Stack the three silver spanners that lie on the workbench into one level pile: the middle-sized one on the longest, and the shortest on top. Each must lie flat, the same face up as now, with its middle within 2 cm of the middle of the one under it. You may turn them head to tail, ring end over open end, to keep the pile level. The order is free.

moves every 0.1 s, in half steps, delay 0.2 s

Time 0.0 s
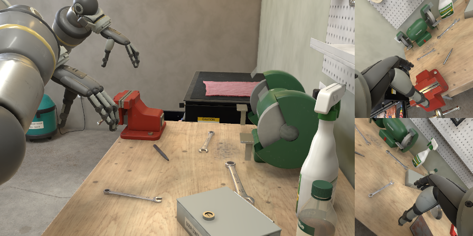C517 R458553412500600500600500499081t513490603i518589604m503590605r489590602l476588586e448535337 L455545531500600499400500500081t513510603i518411604m503411605r489410602l476412586e382551568

hold
Lm500501500
Li498500500m500516499r500509501l500502501
Li497500500m500537488r500536496l502520506
Li496500500m501548468r502554473l505545497
Li497500500m502537463r502545457l506552474
Lm502517472r502522461l504534460
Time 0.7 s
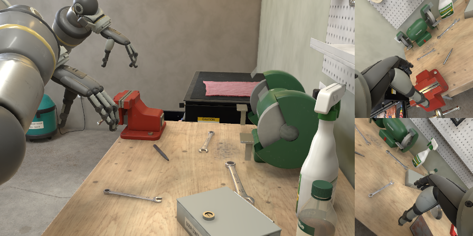C517 R458553412500600500600500499081t513490603i518589604m503590605r489590602l476588586e448535337 L455545531500600499400500500074t513510603i516411604m503437600r489433602l477423590e382551568

Li499500500l502512467
Lm500501494l500501487
Li500501500m500500496r500499496l500499495
L506502499t500497501i500504501
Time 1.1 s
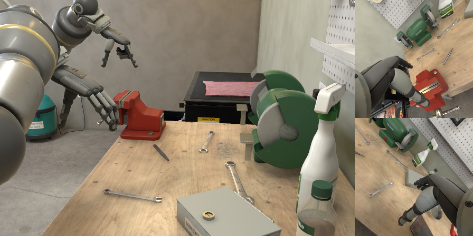C517 R458553412500600500600500499081t513490603i518589604m503590605r489590602l476588586e448535337 L455545531500600499400500500060t513511603i513411604m505463566r491467559l482468553e382551568

L517504496t500493501i500507501
L531510493500502500500t500491499i500509497r500500499
L544518488500504498500t500489494i500510492
L559530487500504498500t500489489i500510488
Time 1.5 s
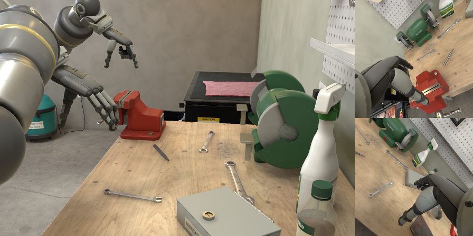C517 R458553412500600500600500499081t513490603i518589604m503590605r489590602l476588586e448535337 L456545530500600499400500500056t513508604i513415605m505463563r491466556l482467550e383550568

L569540484500506498500t500489488i500509489
L577548483499508496500t500490491i500509494
L580552482499508494500t501490496i501510498
L578556481501510494500t501490498i501510499
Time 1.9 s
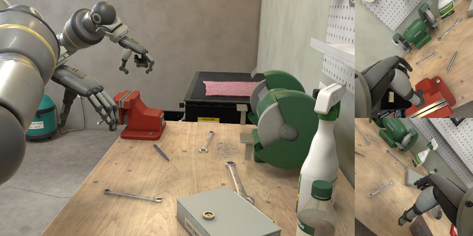C517 R458553412500600500600500499081t513490603i518589604m503590605r489590602l476588586e448535337 L470552527501600500400501505032t513492594i513431593m505463563r491466556l482467550e387544568

L578558481501510496500t501490500i500505500
L578558481499510496500i501505500
L578558481499510494500t500500499i501503499
L575560483499510494500t500494497i502512495m500500498r500500498l500500499e560470479
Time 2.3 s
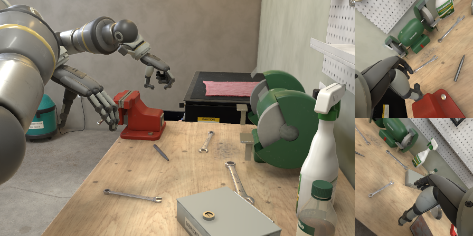C517 R458553412500600500600500499081t513490603i518589604m503590605r489590602l476588586e448535337 L488564523504600499401504512016t514480591i514440592m505463563r491466556l482467550e394535567

L575562483499510496500t500504500i500502500m500500499r500500499l501500500e564478477
L575562483499508496500t500500501m499500500r501500500
L573562483499508496500t500501501i499499502m500500501r500500501
L567560484499506496500t501489496i502509496m500500499r500500499l500500499
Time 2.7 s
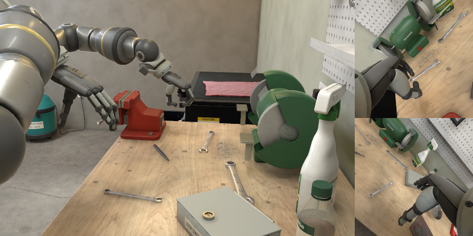C517 R458553412500600500600500499081t513490603i518589604m503590605r489590602l476588586e448535337 L504578519507600498402507519010t514478590i515447590m505463561r492466555l482467549e407527563

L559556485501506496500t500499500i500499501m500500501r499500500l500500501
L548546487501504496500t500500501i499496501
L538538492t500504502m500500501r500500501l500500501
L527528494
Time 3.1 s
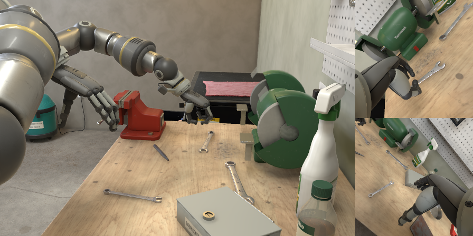C517 R458553412500600500600500499081t513490603i518589604m503590605r489590602l476588586e448535337 L518590516509600498403509524005t514474589i516449590m505464562r491466555l482467550e422525555

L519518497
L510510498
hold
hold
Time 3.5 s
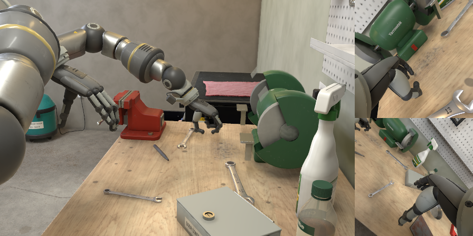C517 R458553412500600500600500499081t513490603i518589604m503590605r489590602l476588586e448535337 L524596515510599498403510524011t515477591i514444592m505464563r492466556l482467550e430527551

hold
L498490502
L491478505
L476468513
L463466521
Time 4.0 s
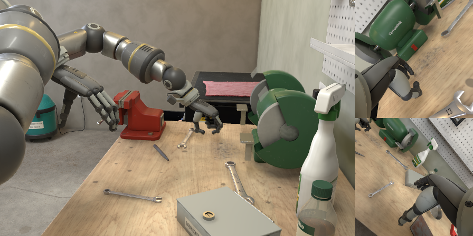C517 R458553412500600500600500499081t513490603i518589604m503590605r489590602l476588586e448535337 L524595515510599498403510524011t515477591i514444592m505464562r492466556l482467550e430527551

L450478525
L443500528
L452522525
L469532516
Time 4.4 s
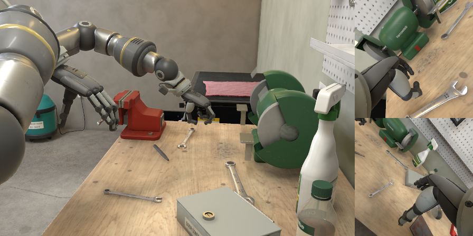C517 R458553412500600500600500499081t513490603i518589604m503590605r489590602l476588586e448535337 L518589518510599498403511524011t515477591i514444592m505464562r492466556l482467550e421526557

L485530508e489520508
L493522503
L498512502
hold
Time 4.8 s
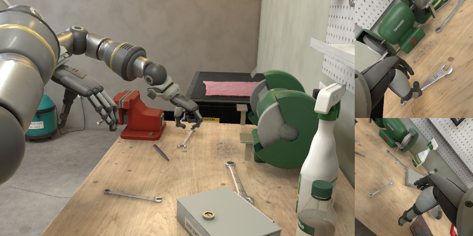C517 R458553412500600500600500499081t513490603i518589604m503590605r489590602l476588586e448535337 L509595522510599498403510524011t515477591i514444592m505464562r492466556l482467550e414530561

L500502500
hold
hold
L498510498
L496522497
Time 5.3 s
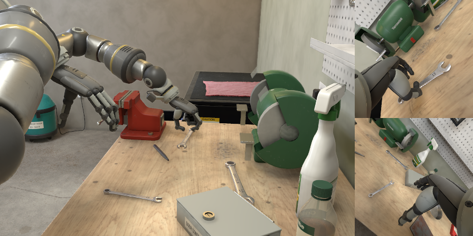C517 R458553412500600500600500499081t513490603i518589604m503590605r489590602l476588586e448535337 L508596523510599498403510524011t515477591i514444592m505464562r492466556l482467550e414531561

L496530497
L498530498
L500526498500498500500
L500518500
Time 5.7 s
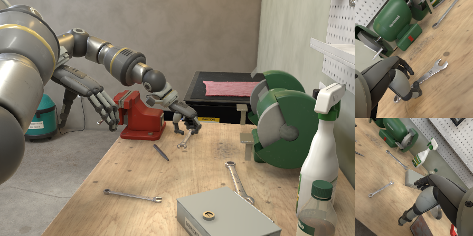C517 R458553412500600500600500499081t513490603i518589604m503590605r489590602l476588586e448535337 L508600522510599498403510524011t515477591i514444592m505464562r492466556l482467550e415532561

L500510500
hold
hold
Lt500499501i500502500
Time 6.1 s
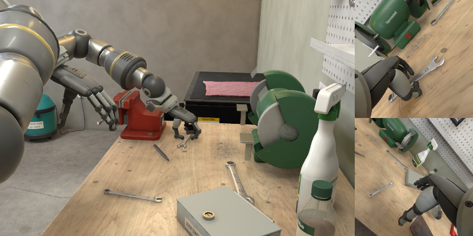C517 R458553412500600500600500499081t513490603i518589604m503590605r489590602l476588586e448534337 L508604522510599498403510523010t514476590i514444592m505464562r492466556l482467550e416533560

Lt500496501i500505500
hold
Li501505500
Li501505500
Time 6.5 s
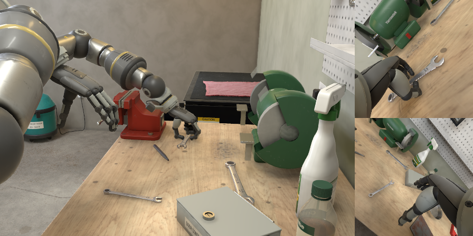C517 R458553412500600500600500499081t513490603i518589604m503590605r489590602l476588586e448535337 L508604522510599498403510523007t514475590i515446592m505464562r492466556l482467550e416533560

Li501505500
Lt500502500i500501499
Lt501499499i500503498m500500498r500500498l500500499
Lt501498499m500500497l500500498
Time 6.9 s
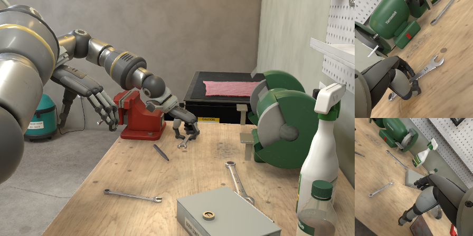C517 R458553412500600500600500499081t513490603i518589604m503590605r489590602l476588586e448535337 L508604522510599498403510523004t514473590i515451592m505464562r492466556l482467550e416533560

L500498502t501497499i501504498r500500497l501500498
L500490502t501496500m500500497l501500498
L500482500i501504498m500500497r500500498l501500498
L498478500i500504499r500500498l500500498
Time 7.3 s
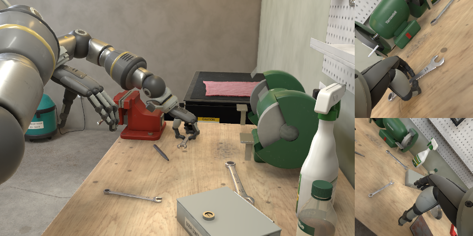C517 R458553412500600500600500499081t513490603i518589604m503590605r489590602l476588586e448535337 L508603522510599498403510523003t515473589i515451591m505464560r492466553l482467548e416533560

L500478500t500495498m500500497r500500498l500500498
L500484500r500500498l500500498
L500490500t500494497i500504499m500500498r500500498
L500494500
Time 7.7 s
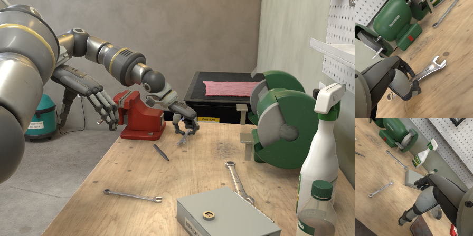C517 R458553412500600500600500499081t513490603i518589604m503590605r489590602l476588586e448534337 L508599522510599498403510523003t514473591i515453591m505463556r492466551l482467546e414532561

Lt501494497i501504499m500499498r500499498l500499499
hold
hold
L501496490
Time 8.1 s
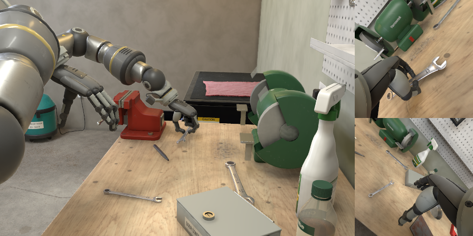C517 R458553412500600500600500499081t513490603i518589604m503590605r489590602l476588586e448534337 L508598522510599498403510523003t514473591i516453592m505463554r492466549l482466545e414531561

L501490478
L502484462r500499499l500499499
L500484445
L501486427
